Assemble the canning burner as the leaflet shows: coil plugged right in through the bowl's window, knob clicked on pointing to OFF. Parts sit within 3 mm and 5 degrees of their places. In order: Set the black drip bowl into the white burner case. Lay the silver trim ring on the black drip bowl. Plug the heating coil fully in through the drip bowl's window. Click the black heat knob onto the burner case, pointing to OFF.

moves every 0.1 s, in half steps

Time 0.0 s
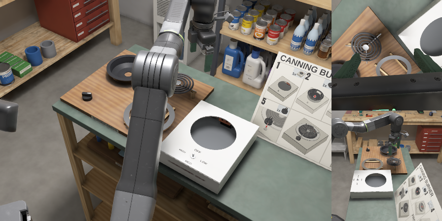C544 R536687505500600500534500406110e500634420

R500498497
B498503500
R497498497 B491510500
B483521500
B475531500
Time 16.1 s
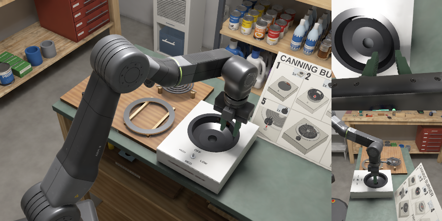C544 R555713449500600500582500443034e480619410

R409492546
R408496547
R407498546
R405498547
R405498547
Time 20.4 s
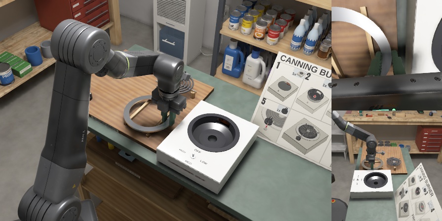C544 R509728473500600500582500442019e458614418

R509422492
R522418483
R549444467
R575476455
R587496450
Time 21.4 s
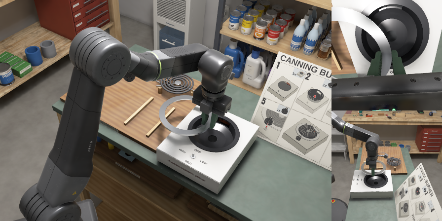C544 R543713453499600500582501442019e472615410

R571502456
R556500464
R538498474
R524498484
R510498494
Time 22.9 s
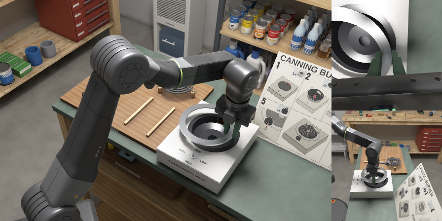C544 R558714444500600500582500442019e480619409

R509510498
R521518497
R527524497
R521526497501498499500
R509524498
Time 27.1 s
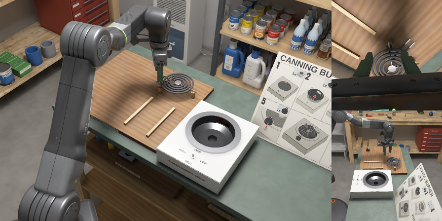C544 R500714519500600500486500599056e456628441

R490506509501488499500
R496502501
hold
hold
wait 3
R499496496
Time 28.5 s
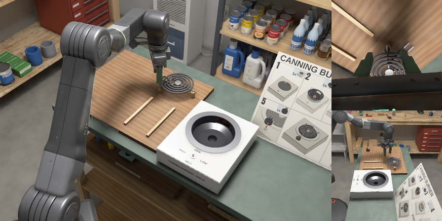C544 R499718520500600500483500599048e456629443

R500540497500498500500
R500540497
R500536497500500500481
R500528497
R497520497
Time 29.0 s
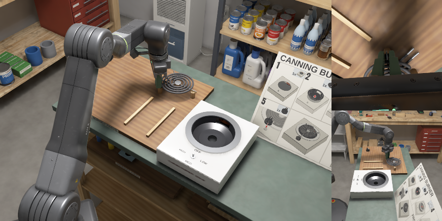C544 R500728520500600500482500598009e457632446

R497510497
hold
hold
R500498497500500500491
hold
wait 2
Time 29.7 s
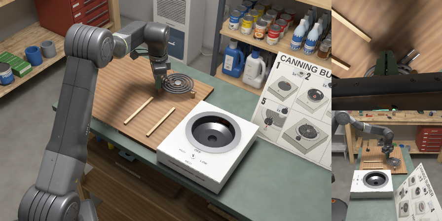C544 R500729520500600500482500598003e457632446

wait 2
R499496499
R499488499
R499472499
R500454497
R502434493501502499500
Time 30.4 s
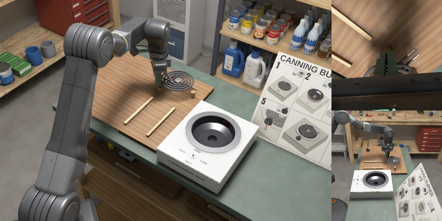C544 R499724520499600500482500598003e457631445

R506418489501508499500
R515428478501518499500
R525456465500528497500
R531482456499534499500
R532494455500538500500
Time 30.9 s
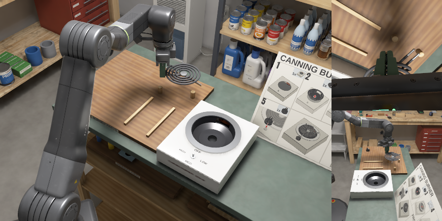C544 R505710513500600500502500600003e457625437

R532500455500538500500
R532498455500538497500
R531498454500538497500
R531498454499538499500
R532498455499536499500
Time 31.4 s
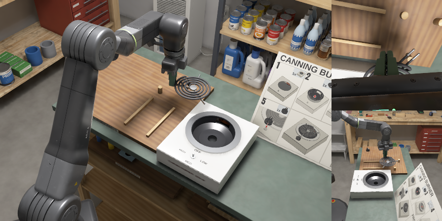C544 R514711501499600500539500592003e461622431

R532500455499536499500
R531500454500538497500
R531500454500538497500
R532498455499538499500
R532498455499538499500
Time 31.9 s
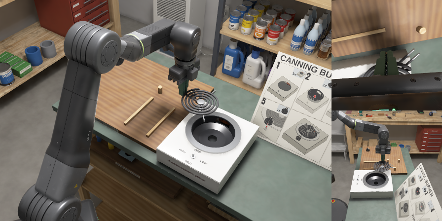C544 R523711489500600500569500573003e464619425

R532498455499536499500
R531500454499536499500
R531500454499538499500
R532498455499538499500
R531498456499536499500
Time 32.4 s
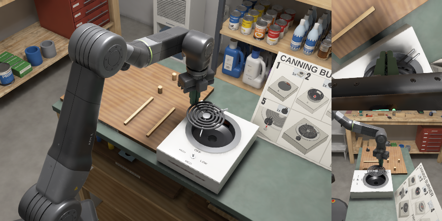C544 R532712477500600500590500544003e468618420

R528500459500534500500
R522498464500528500500
R519498470497522500500
R513498478496516498500
R508498488499510499500
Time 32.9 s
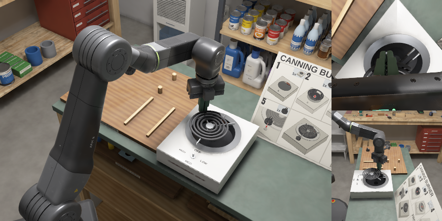C544 R538713469500600500598500520003e470618417

R503496492499504499500
R500496494497502500500
R499498496
hold
R500496497500500500500
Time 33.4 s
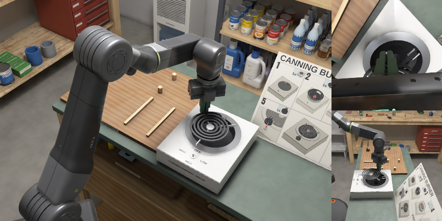C544 R539713468500600499598500518003e471618417

hold
hold
R497502497496500501500
R497508497494500502500
R499518499494500502500
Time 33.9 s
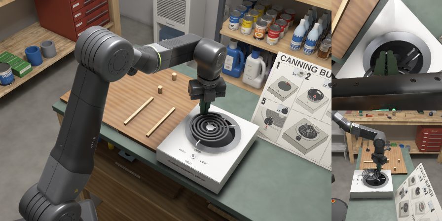C544 R539714468498600498598502517003e472619418

R500526500494500502500
R501528501
R504524504
R504512507
R505502509
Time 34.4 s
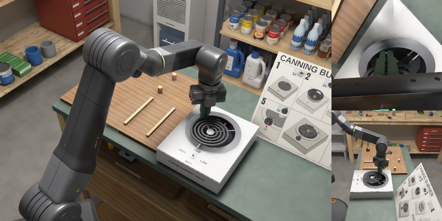C544 R540721470497600496598504517003e475622422

R504498504
hold
hold
hold
R500496500
R503496503
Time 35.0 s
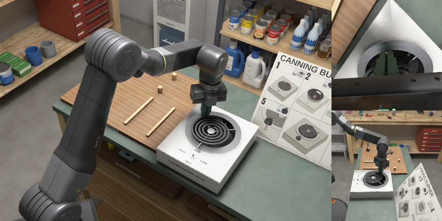C544 R540721471497600496598504517003e475623423

R504496504
R504496504
R505498506501500499500
R505498506503500497500
R505498506502500496500
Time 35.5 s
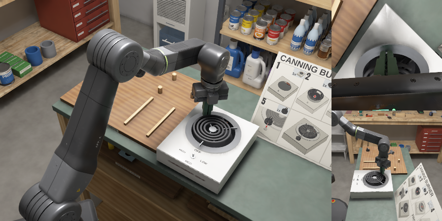C544 R542721473498600497598503517003e476624424

R505498506502500496500
R505498506503500497500
R505498506
hold
hold
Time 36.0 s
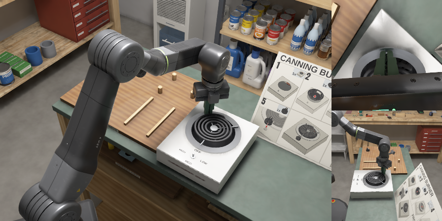C544 R543721475499600499599501517003e477624424

R500498497501500499500
hold
hold
R499496499
hold
R499498499501500499513
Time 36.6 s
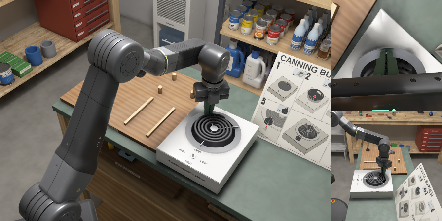C544 R543721475500600499599500517003e476624424

hold
R499496499500498500500
hold
hold
hold
R499494499
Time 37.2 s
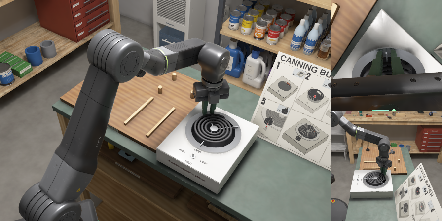C544 R543721475500600500598500517016e476624424

R497484500
R496468501500502500500
R493448504
R473448508500510500524
R441468518500524500500
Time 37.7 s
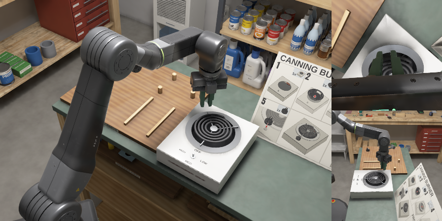C544 R539711477500600500599500511016e473621422

R419486524500534500500
R413494526500538500500
R414498523500538500500
R414498523500536500500
R414498523500536500500
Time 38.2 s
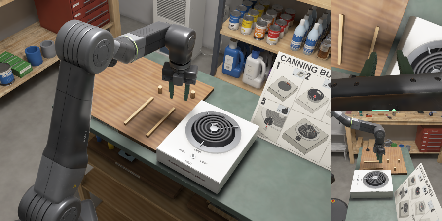C544 R516710485500600499597500477040e461616421

R414498523501536501500
R414500523501536501500
R412498525500536500500
R412498525500538500500
R414498523501538501500
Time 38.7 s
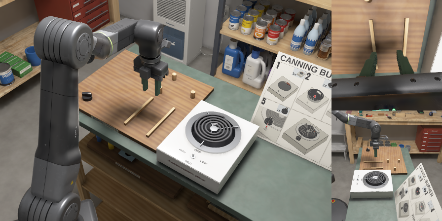C544 R492711492500600499583499444040e450613420

R414498523501536501500
R414498523500536500500
R415498525500536500500
R415498525501536501500
R415498525501538501500
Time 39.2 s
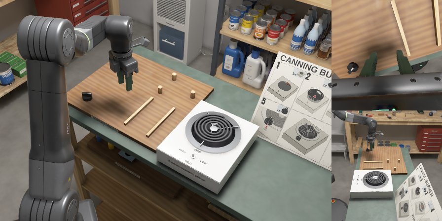C544 R468710500500600499559500419040e440612421

R415498525501538501500
R413498526500536500500
R413500526500536500500
R416504523501536501500
R422508521501536501500
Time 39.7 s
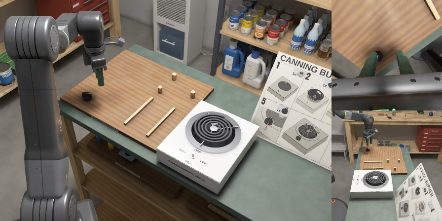C544 R445711507500600500528500404040e432613424

R429516520500536500500
R440532516500536500500
R455544513501534501500
R470546508501530501500
R481540503501522501500
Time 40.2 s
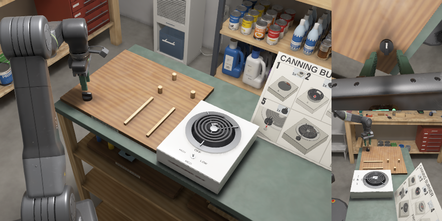C544 R432721511500600500497500400040e426617430

R490528501500514500500
R496516498500506500500
hold
hold
R501498499
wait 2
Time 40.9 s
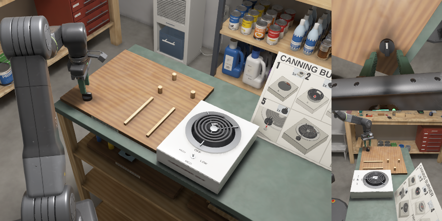C544 R431724511500600500493500400040e425618432

hold
R501500499
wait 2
R501498499
hold
R501500499500502500500
R500504497500504500500
R502512496500506500500
R502522496501508499500
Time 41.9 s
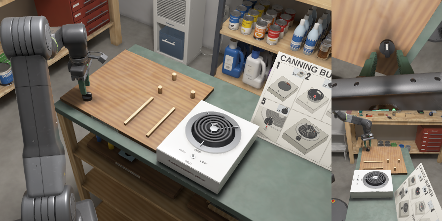C544 R431726511500600500490500401040e425619433

R503530497501506499500
R501528499501504501500
R501522499
R500512497500500500500
hold
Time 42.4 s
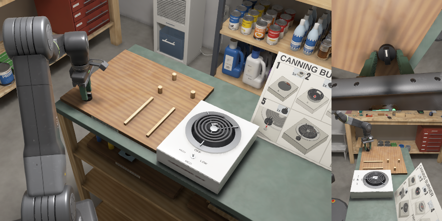C544 R431732511500600500487500401040e425620435

hold
hold
R501498499500500500460
hold
hold
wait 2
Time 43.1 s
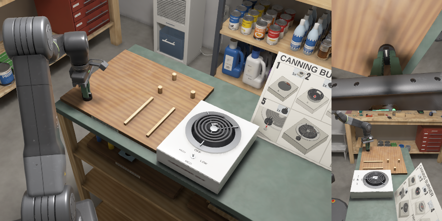C544 R431732511500600500487500401011e424620435

hold
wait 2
R500494497
R500486497
R500468497
R501448499
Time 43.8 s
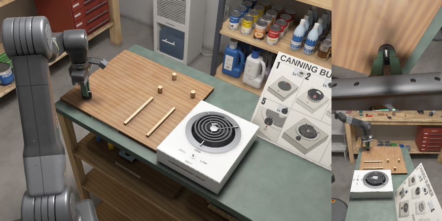C544 R431729511500600500487500401011e425619434

R503428497
R506410495500498500500
R521414481500492500500
R546436459500486500500
R567464443500480500500
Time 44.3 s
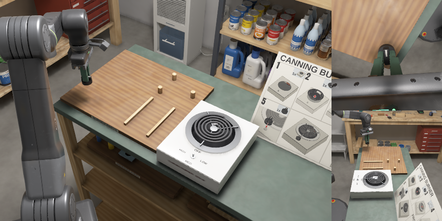C544 R436709507500600500493500400011e428612422

R576484435500476500500
R579496432500474500500
R580500434499474499500
R579500432499476499500
R579498432499476499500
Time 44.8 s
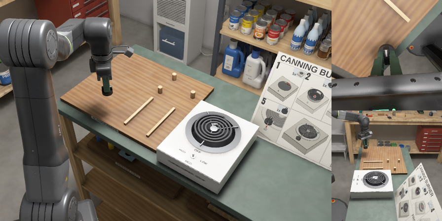C544 R458707489500600501516501401011e435607409

R579498432500474500500
R579500432500474500500
R579500432499476499500
R579498432499476499500
R579498432499474499500
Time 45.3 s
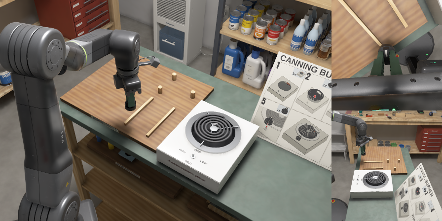C544 R479707471499600500539501408011e440604399

R579498432499474499500
R579498432499474499500
R580498434501474499500
R580498434501476499500
R579498432499476499500
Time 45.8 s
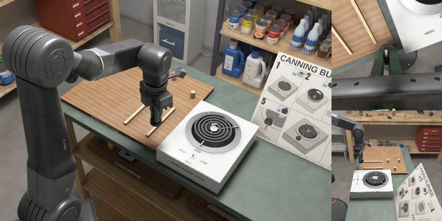C544 R501707453499600501560501420011e445604394

R579500432499474499500
R579500432499474499500
R580498434499476499500
R577498437499476499500
R564508446499480499500
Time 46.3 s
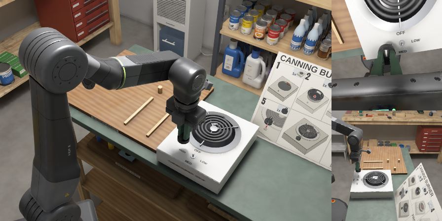C544 R522707435499600501578501437011e453605392

R543524464499486499500
R524530482499492499500
R509524492
R500514497
R497510500
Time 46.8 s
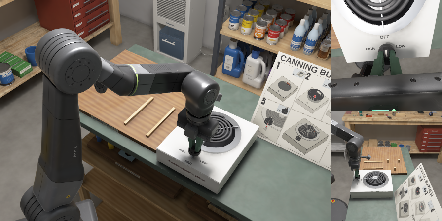C544 R529713429500600500582500443011e458606394

R497506500
R499502499
hold
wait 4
R497498500
hold
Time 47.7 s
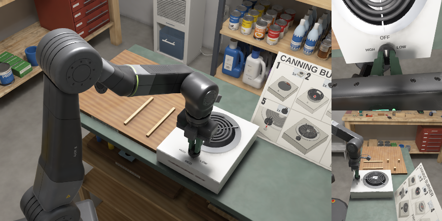C544 R529714429500600500582500442011e458606395

hold
R499500499
hold
R499500499
R499504499
R499508499
R497508500501500499500
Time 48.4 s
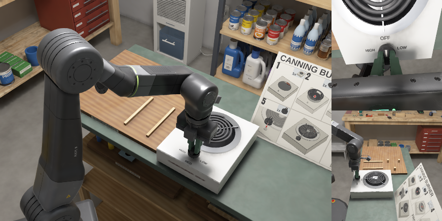C544 R528715430500600500582500442011e459606395

R497508500
R499508499
R499510499
R499510499
R499508499
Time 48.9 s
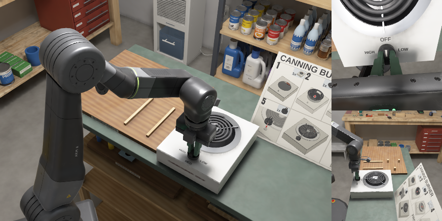C544 R528718430500600501582500443011e459607396

R499508499
R499510499
R499512499
R499516499
R500520500
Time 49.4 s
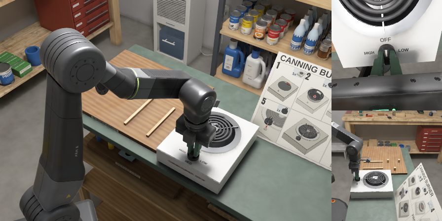C544 R528719430501600501582500443011e460607396

R500518500
R500514500
R500510500
R500506500
R500502500
R500498500
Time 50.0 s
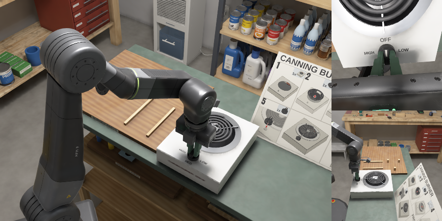C544 R528719430501600500582500443011e460607396

R500496500
hold
hold
hold
R499498499
hold
hold
hold
R499498499500500500521
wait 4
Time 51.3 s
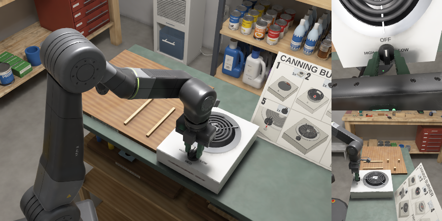C544 R528719430501600500582500443032e460607396

R499500499
R499496499
R500488500
R500474500
R499458499
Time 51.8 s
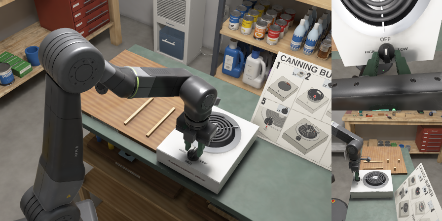C544 R528716430500600500582500443032e459606395

R499444499500500500540
R499430499500500500540
R499424499500500500540
R499434499500500500540
R499448499500500500540
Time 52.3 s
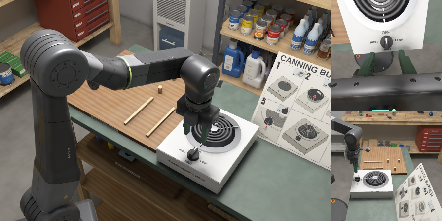C544 R528698430501600501582500443057e452604390

R499466499500500500533
R499480499
hold
hold
hold
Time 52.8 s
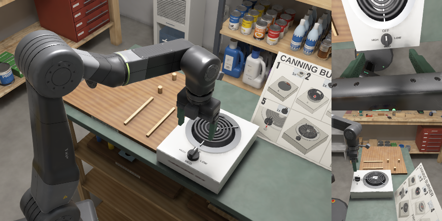C544 R528693429501600501582500443090e451604389

hold
hold
hold
hold
hold
